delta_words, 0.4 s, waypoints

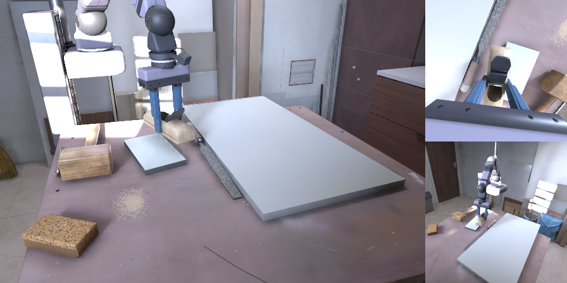R -127 332 813, 0 100 1, -80 1 -60, 52. Camera 402, 0 43 90, 100 1 0

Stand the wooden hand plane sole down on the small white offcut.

R left 35 down 17 near 48 cw 8 close 15
